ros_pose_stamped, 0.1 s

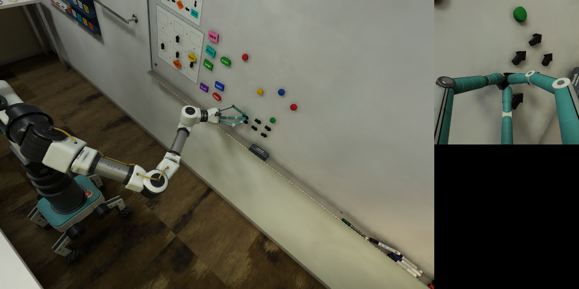R 811 -557 1029, 79 -61 -8, -31 -28 -91, 9, tips 0 -12 199, 8 4 198, -10 7 199. Base. Camera 22 -830 1819, 55 26 -79, 63 -76 19
pose: {position: {x: 0.8113, y: -0.5565, z: 1.0292}, orientation: {x: -0.454, y: 0.576, z: -0.659, w: 0.164}}
gripper: {position: 0.0090}
thumb: {thumb_x: 0.0000, thumb_y: -0.0117, thumb_z: 0.1990}
index: {index_x: 0.0075, index_y: 0.0040, index_z: 0.1979}
middle: {middle_x: -0.0104, middle_y: 0.0070, middle_z: 0.1991}
base: {forward: 0.0000, left: 0.0000, turn_left: 0.000}

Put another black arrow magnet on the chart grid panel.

pose: {position: {x: 0.8112, y: -0.5551, z: 1.0299}, orientation: {x: -0.454, y: 0.576, z: -0.660, w: 0.164}}
gripper: {position: 0.0000}
thumb: {thumb_x: 0.0000, thumb_y: -0.0085, thumb_z: 0.1984}
index: {index_x: 0.0061, index_y: 0.0039, index_z: 0.1975}
middle: {middle_x: -0.0066, middle_y: 0.0023, middle_z: 0.1974}
base: {forward: 0.0000, left: 0.0001, turn_left: 0.000}
